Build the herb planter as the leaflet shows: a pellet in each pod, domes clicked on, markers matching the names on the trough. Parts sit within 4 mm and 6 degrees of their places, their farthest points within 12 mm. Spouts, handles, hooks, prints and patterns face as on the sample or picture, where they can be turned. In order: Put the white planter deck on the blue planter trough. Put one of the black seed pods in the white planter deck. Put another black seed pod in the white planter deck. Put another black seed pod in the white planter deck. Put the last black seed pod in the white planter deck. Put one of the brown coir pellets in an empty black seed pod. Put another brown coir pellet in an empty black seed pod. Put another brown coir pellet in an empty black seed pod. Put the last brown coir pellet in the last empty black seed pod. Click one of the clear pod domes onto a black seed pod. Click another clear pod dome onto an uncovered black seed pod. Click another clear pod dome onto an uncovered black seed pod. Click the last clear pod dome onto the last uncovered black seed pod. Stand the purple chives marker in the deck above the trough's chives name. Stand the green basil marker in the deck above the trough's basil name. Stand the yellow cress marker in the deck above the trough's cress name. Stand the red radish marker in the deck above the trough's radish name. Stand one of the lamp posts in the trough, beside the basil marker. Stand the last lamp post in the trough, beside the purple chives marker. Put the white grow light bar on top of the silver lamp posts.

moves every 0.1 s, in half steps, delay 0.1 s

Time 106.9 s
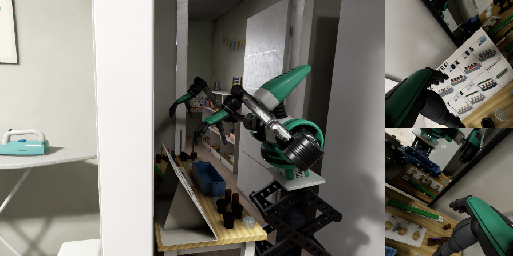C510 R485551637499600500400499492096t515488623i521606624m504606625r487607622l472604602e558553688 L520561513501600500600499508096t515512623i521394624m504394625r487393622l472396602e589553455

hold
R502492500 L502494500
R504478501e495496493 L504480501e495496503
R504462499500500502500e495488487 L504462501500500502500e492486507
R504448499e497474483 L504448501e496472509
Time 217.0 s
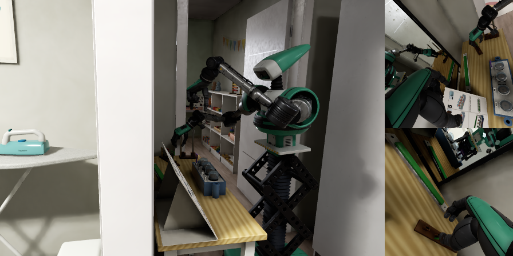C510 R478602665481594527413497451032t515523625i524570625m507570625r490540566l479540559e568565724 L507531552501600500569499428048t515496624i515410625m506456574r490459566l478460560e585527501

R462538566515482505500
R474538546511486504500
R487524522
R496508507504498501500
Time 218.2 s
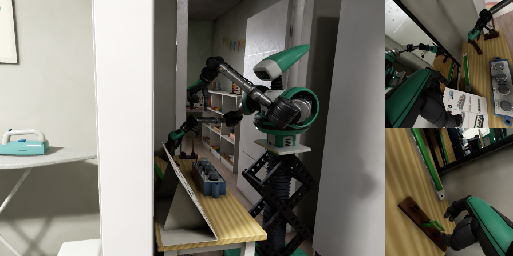C510 R470610678474590534419499441032t515523625i524570625m507570625r490540566l479539560e572572722 L507531552501600500569499428048t515496624i515410625m506456574r490459566l478460560e585527501

hold
R500500500
hold
hold
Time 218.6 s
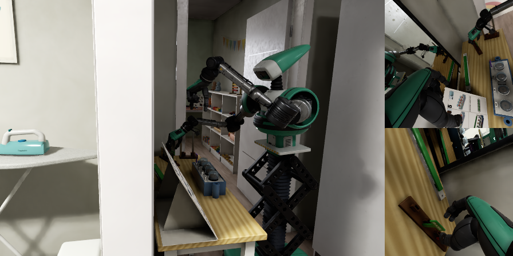C510 R470610678474590534419499441032t515523625i524570625m507570625r490540566l479539560e573575719 L507531552501600500569499428048t515496624i515410625m506456574r490459566l478460560e585527501

R500502500t500501500m500499500
R500518500t500506500i500495500m500495500
R502534502
R502536502t500506500i500495500m500495500
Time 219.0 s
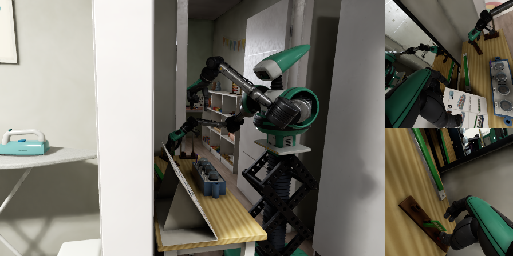C510 R470613678474590534419499441024t515527625i524567625m507567626r490540566l479539560e574576719 L507531551501600500569499428048t515496624i515410625m506456574r490459566l478460560e585527501

R502528500t500505500i500495500m500494500
R502516498t500505500i500495500m500494500
Rt500505500i500495500m500494500
Rt500505500i500495500m500494500
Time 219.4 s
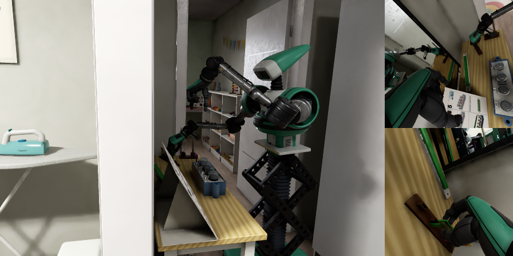C510 R470617678474590534419499441012t515533625i524561625m507560626r490540566l479539560e574577718 L507531552501600500569499428048t515496624i515410625m506456574r490459566l478460560e585527501

Rt500505500i500495500m500494500
Rt500505500i500495500m500494500
Rt500505500i500494500m500494500
Rt500506500i500494500
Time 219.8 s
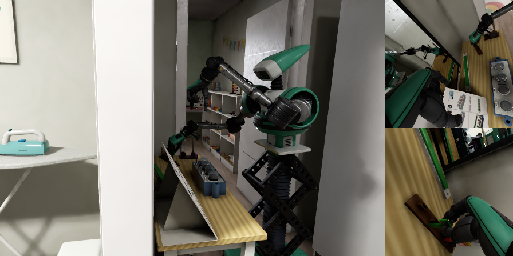C510 R470617678474590534419499441002t515538625i524556626m507553626r490540566l479539560e574577718 L507531552501600500569499428048t515496624i515410625m506456574r490459566l478460560e585527501

Rt500504499i499498499m499498499
R500500502t500509496i499498498m499497497r500500498l500501499
Rt501513494i498497497m499495496r500500497l500500497
Ri499495498m499494497l501500497
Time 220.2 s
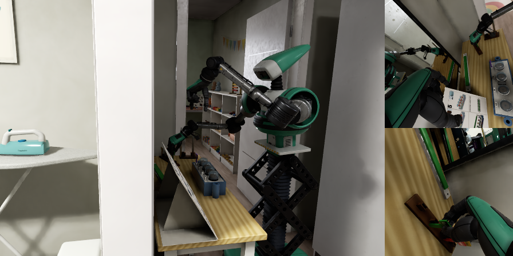C510 R470617678474590534419499441000t515539624i524555625m506553625r490540565l479539559e574577718 L507531551501600500569499428048t515496624i515410625m506456574r490459566l478460560e585527501

Rr500500497l501500497
R500494500i499494498r500500497l501501497
R500472498t501511497m500494497
R501450496500498500500r500500497l500500498
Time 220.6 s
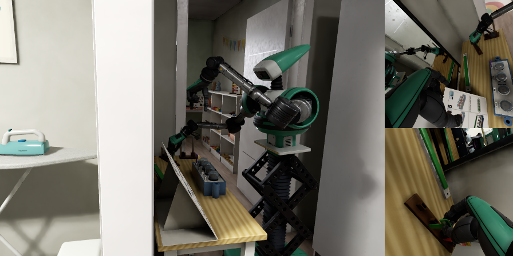C510 R470613678474590534419499441000t515539624i523554625m506553625r490540561l479540555e574576718 L507531552501600500569499428048t515496624i515410625m506456574r490459566l478460560e585527501

R508448483500486500500r500500497l500500498
R515458468500474500500
R520470455500464500500t501512496r500501497l500501498
R523478450498462500500
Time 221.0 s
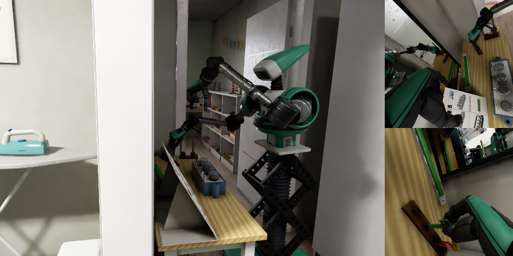C510 R473606670468590529432500426000t515539625i523554625m506553625r491541558l479540552e573572721 L507531552501600500569499428048t515496624i515410625m506456574r490459566l478460560e585527501

R526486446498460500500
R526486446500460500500
R524488446500460500500r499501499l500501499
R524488446500460498500e489498494
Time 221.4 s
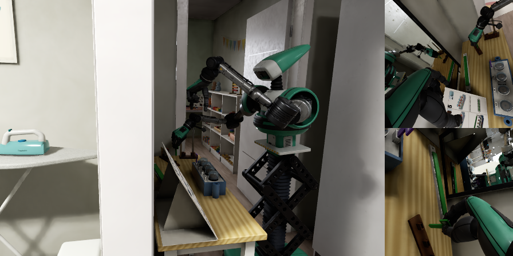C510 R477603660462590520453500412000t515539625i523554625m506553625r490541557l479541552e571570723 L507531552501600500569499428048t515496624i515410625m506456574r490459566l478460560e585527501

R524488446498460498500
R526488444498460500500
R526490446500460500500
R524490446500460500500
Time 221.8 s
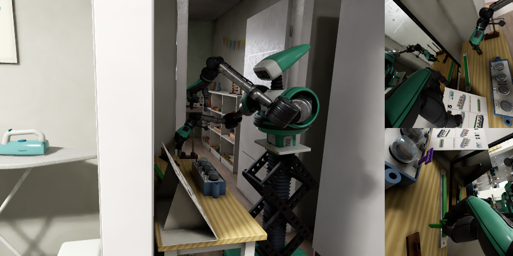C510 R483601647458590508483500401000t515539625i523554625m506553625r490542556l478542551e568570721 L507531552501600500569499428048t515496624i515410625m506456574r490459566l478460560e585527501

R524490446500462498500
R524492446498462498500
R524492446498460500500
R524492446500460500500
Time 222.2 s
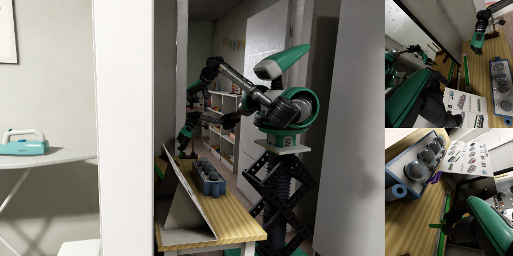C510 R488599635458590495512500401000t515539625i523554625m506553625r490542556l478542551e563571716 L507531551501600500569499428048t515496624i515410625m506456574r490459566l478460560e585527501

R524490446500460500500
R524490446500460500500
R524492446500460498500
R524492446500460498500
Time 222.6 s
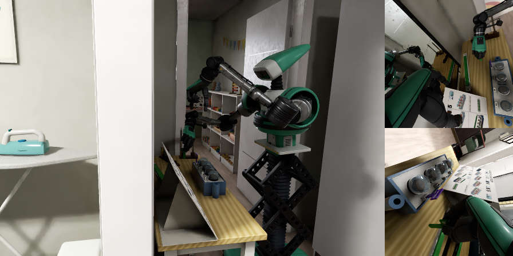C510 R493598623461591484540501408000t515539625i523554625m506553625r490542556l478542551e557573709 L507531552501600500569499428048t515496624i515410625m506456574r490459566l478460560e585527501

R524492446500462500500
R524494446500462500500
R524494446500460500500
R521494447500460500500
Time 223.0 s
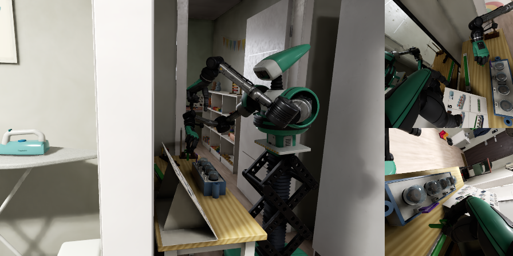C510 R497597613466591475561501421000t515539625i523554625m506553625r490542556l478542551e551574700 L507531552501600500569499428048t515496624i515410625m506456574r490459566l478460560e585527501

R521494447500460500500
R522494445500462498500
R522494445500462498500
R522494445500460500500
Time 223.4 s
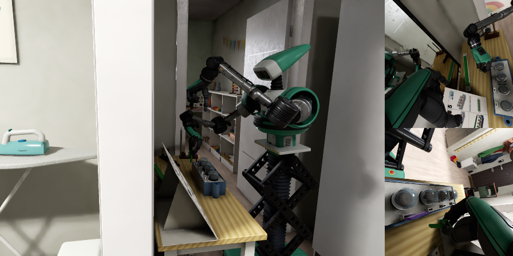C510 R503595600476591466583501444000t515539625i523554625m506553625r490542556l478542551e544573688 L507531551501600500569499428048t515496624i515410625m506456574r490459566l478460560e585527501

R522494445500460500500
R522496445500460500500
R522496445500462500500
R522496445500462500500
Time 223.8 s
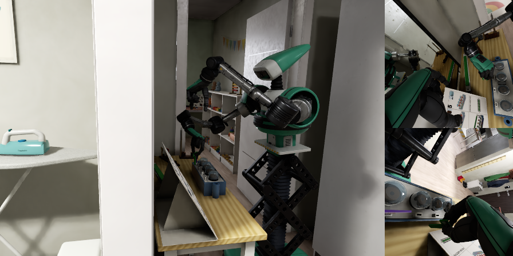C510 R507595589486591461594501467000t515539625i523554625m506553625r490542556l478542551e539570675 L507531551501600500569499428048t515496624i515410625m506456574r490459566l478460560e585527501

R522496445500462500500
R522498443500460500500e480466430
R522500443500460500500e477452434
R520500445500460500500e479444432
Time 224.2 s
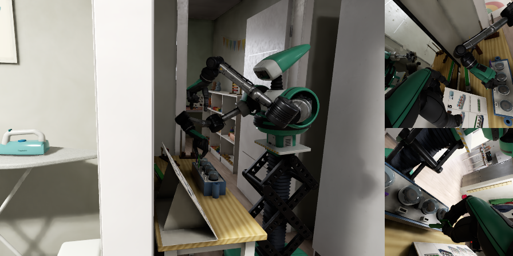C510 R513595576499591459600500498000t515539625i523554625m506553625r490542556l478542551e535563660 L507531551501600500569499428048t515496624i515410625m506456574r490459566l478460560e585527501

R520502445500462500500e487442426
R519506447500462500500e499448418
R515510456500468502500e506460424
R511514468500474502500e511466439
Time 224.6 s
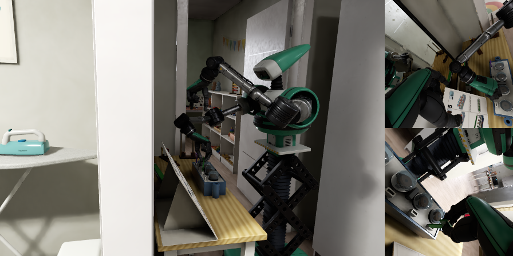C510 R517596566509591460597500524000t515539625i523554625m506553625r490542556l478542551e535552644 L507531551501600500569499428048t515496624i515410625m506456574r490459566l478460560e585527501

R506510483500486500500e505476464
Re501486488
R500500502
hold
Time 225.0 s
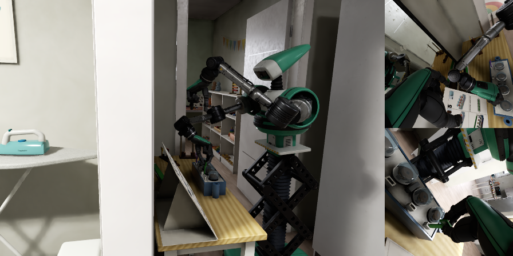C510 R517597564511591461596500528000t515539625i523554625m506553625r490542556l478542551e535549640 L507531551501600500569499428048t515496624i515410625m506456574r490459566l478460560e585527501

hold
hold
R500504500499502496500
R500508500495504493500
R503510496e500500500
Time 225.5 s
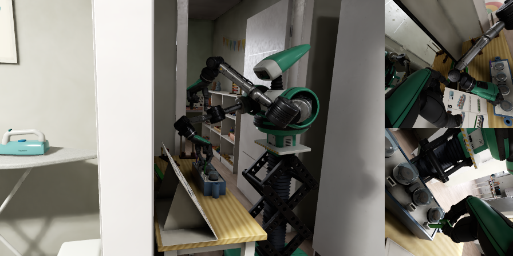C510 R517598564512591460596499527000t515539625i523554625m506553625r490542556l478542551e536550640 L507531551501600500569499428048t515496624i515410625m506456574r490459566l478460560e585527501

R503510495498500498500e501494496
R506508493e501494494
R508512493e500500498
Re500498500
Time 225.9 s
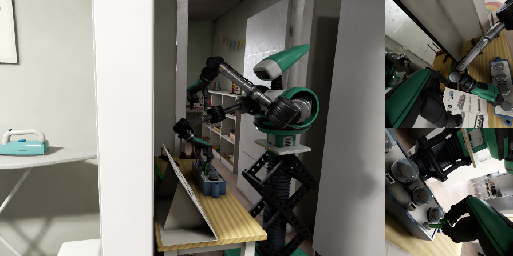C510 R518600563514590459596497527000t515539624i523554625m506553625r490542556l478542551e536549639 L507531551501600500569499428048t515496624i515410625m506456574r490459566l478460560e585527501

hold
hold
hold
R500496500
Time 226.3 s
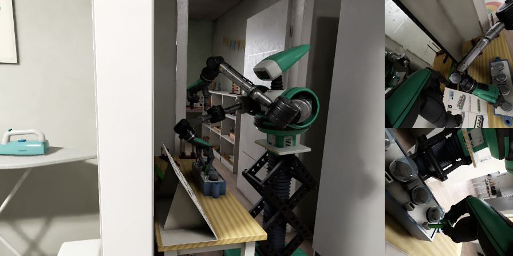C510 R518600563514590458596497527000t514539624i523554625m506553626r490542556l478542551e535548639 L507531552501600500569499428048t515496624i515410625m506456574r490459566l478460560e585527501

R500490502
R492488509495502495500e492490511
R487492516492504488500e492488511
R487496514494502491500e495490505
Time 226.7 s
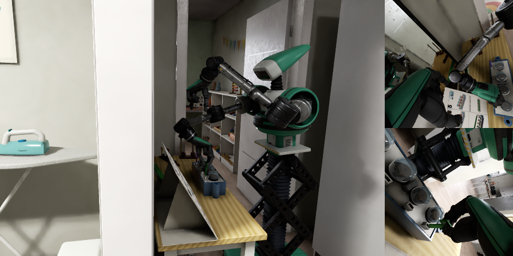C510 R517598564516589457597496526000t515539624i523554625m506553626r490542556l478542551e534547641 L507531551501600500569499428048t515496624i515410625m506456574r490459566l478460560e585527501

Re500494502
hold
hold
hold
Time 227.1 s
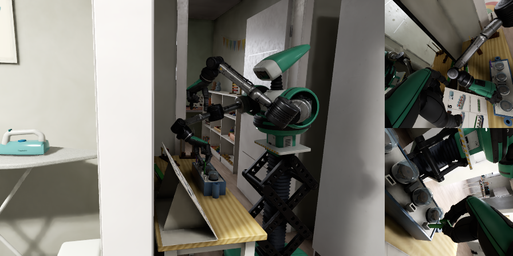C510 R516598565518587455596493526000t515539624i523554625m506553626r490542556l478542551e534546641 L507531551501600500569499428048t515496624i515410625m506456574r490459566l478460560e585527501

hold
R502500498502504500500
R505502497504508501500
R505504495
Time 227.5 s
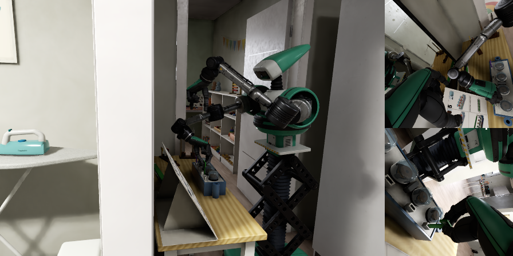C510 R517598565516588456597493522000t515539624i523554625m506553626r490542556l478542551e534546642 L507531551501600500569499428048t515496624i515410625m506456574r490459566l478460560e585527501

R507508495500504502500e495498505
R508510493e496496501
R505510495500500500500e501496496
R505508495
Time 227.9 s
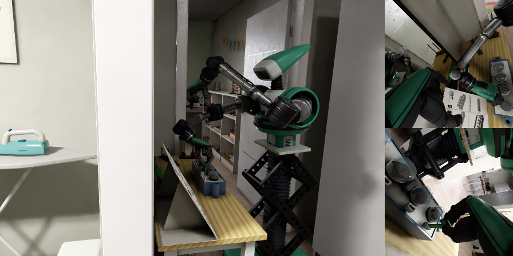C510 R518600563516588455597494521000t514539624i523554625m506553626r490542556l478542551e533546642 L507531552501600500569499428048t515496624i515410625m506456574r490459566l478460560e585527501

hold
hold
hold
R500496500t503512496i499496499m499492496r500501499
